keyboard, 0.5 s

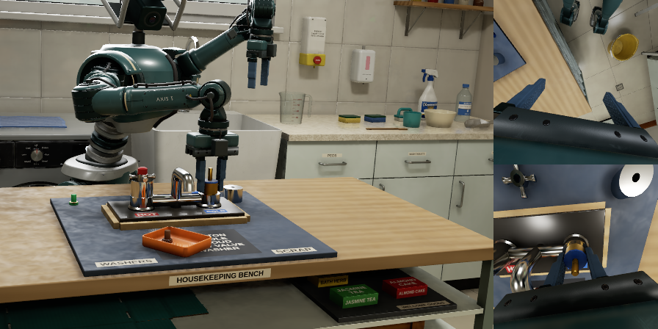R -61 378 1568, 0 100 0, 86 1 50, 37. L 43 182 2053, 0 100 0, 31 0 95, 110. Base. Camera 458, 1 20 98, 100 -6 0

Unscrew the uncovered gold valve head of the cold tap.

R> q58 x36
